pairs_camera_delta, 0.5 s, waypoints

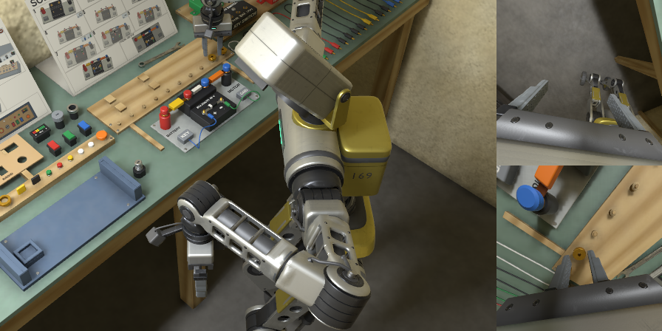R -110 -350 2077, -4 64 76, -99 9 -13, 32. L -93 198 1350, -4 64 77, -5 -77 64, 110. Base. Camera 2279, 4 -64 -76

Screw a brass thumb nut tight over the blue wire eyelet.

R: position x=-1 y=+8 z=+8 rotation rx=-0.1 ry=+0.0 rz=+0.1
